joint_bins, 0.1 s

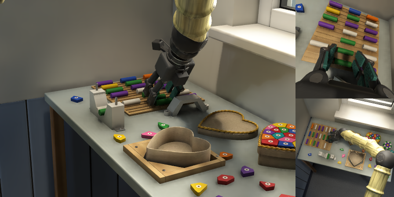R joints 113 31 35 87 -23 -26 117, 884 -142 837, 23 52 -82, 92 -39 1, 58. Torso joints 616. Camera -123 -899 1295, 73 58 -35, 63 -78 1

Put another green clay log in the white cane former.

128 128 128 128 127 128 128 131 128
